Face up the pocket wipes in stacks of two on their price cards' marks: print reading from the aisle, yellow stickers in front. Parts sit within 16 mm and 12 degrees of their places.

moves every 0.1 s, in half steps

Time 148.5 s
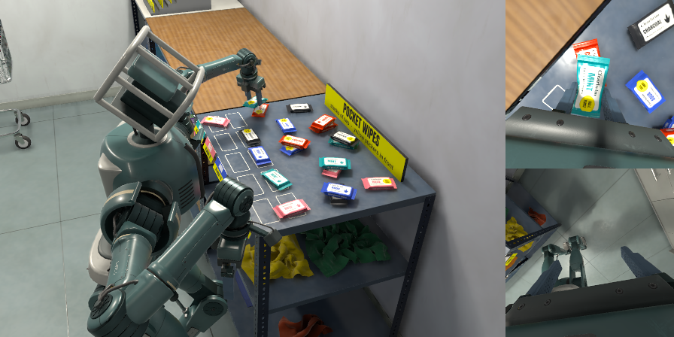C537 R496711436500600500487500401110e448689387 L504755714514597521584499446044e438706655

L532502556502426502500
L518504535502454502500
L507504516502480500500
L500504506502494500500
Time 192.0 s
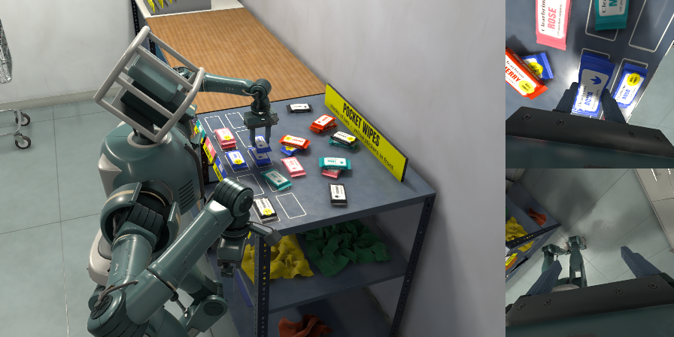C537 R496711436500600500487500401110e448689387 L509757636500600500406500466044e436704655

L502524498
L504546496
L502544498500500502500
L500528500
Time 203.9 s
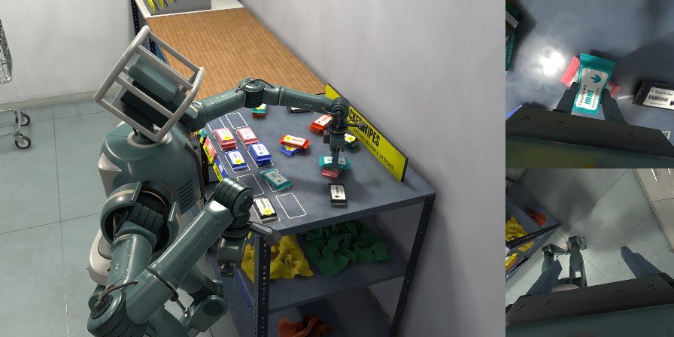C537 R496711436500600500487500401110e448689387 L574763618500600500492500400043e501702631

L462454536498514500500
L436456560500522500500
L417474579500530500500
L407492586500534502500
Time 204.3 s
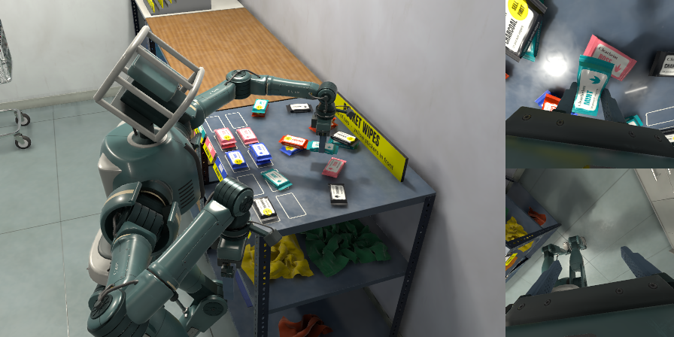C537 R496711436500600500487500401110e448689387 L562755630500600500476500403043e487700642

L406500590500534502500
L406500590500534500500
L404500590500534500500
L406502590500534500500
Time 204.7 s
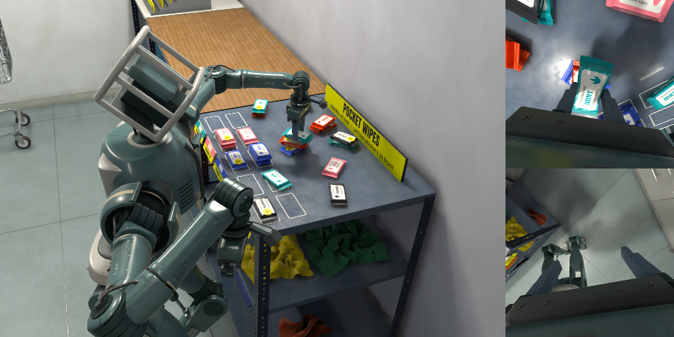C537 R496711436500600500487500401110e448689387 L541755650501600500452500412043e466701652

L406502590500536502500
L406500590500536502500
L406500590500534500500
L404500590500534500500e424510501
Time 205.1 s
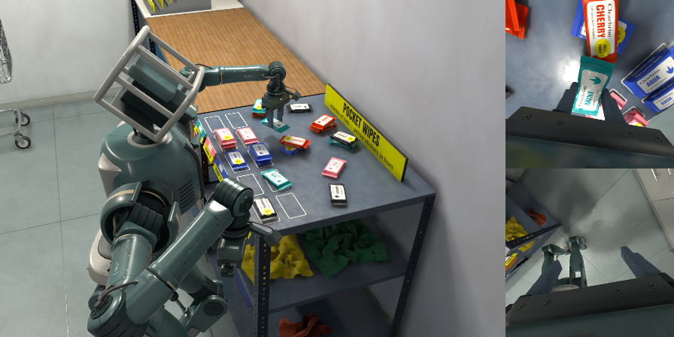C537 R496711436500600500487500401110e448689387 L523755668500600500433500426043e446703655

Re502502500 L406500590500536500500e434514498
L406500592500536500500e442514496
L408502590500534500500
L406504590502534502500
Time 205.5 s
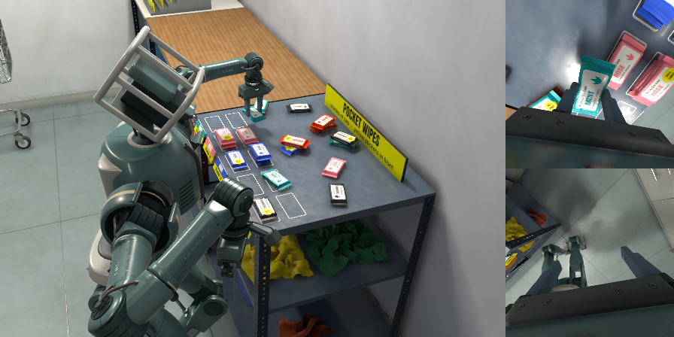C537 R496711436500600500487500401110e448689387 L499755690500600499415500448043e433705655

L415518580502532502500
L430532567502526500500
L457530543502516500500
L483520517500508500500
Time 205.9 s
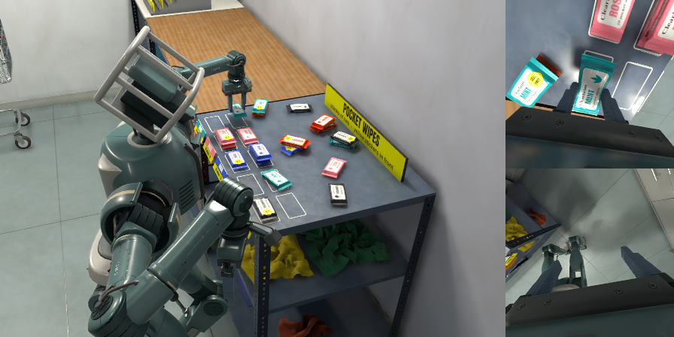C537 R496711436500600500487500401110e448689387 L484760704500600500407500464043e429705654

L496510502
hold
L500500500
hold
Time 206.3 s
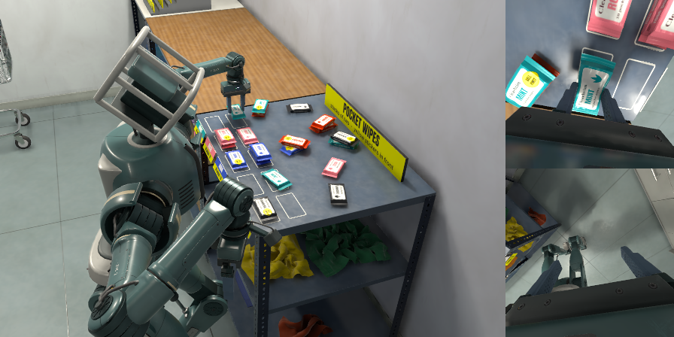C537 R496711436500600500487500401110e448689387 L484761704500600499406500466043e429705654

L502502500
L498522500e498508498
L496542498502498502500e494510496
L496540498
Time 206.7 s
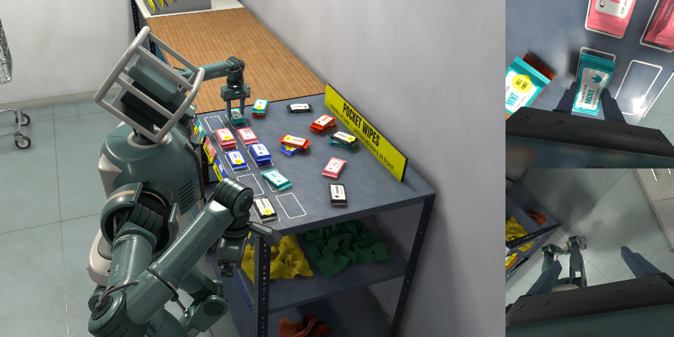C537 R496711436500600500487500401110e448689387 L483767704499600500406500465043e428706654

L500528500
hold
L500504500
hold
hold
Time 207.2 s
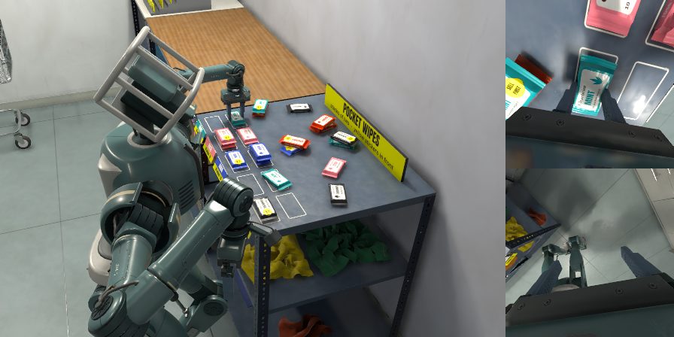C537 R496711436500600500487500401110e448689387 L483770704499600500406500465043e429706654

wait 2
L500500500500500500530
L500498500
hold
L500494500
